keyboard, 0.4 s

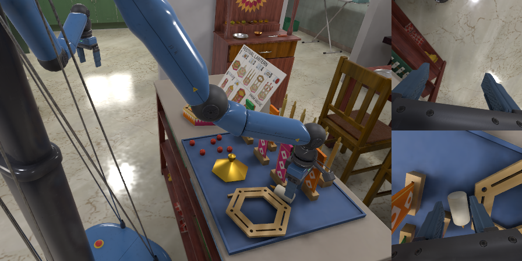R 346 668 621, 0 100 0, -69 0 -72, 46. L -501 490 1259, 0 100 0, -87 0 49, 94. Base. Camera 1535, 2 57 82, 100 -3 0

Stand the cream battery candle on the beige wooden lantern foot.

R> d1 f16
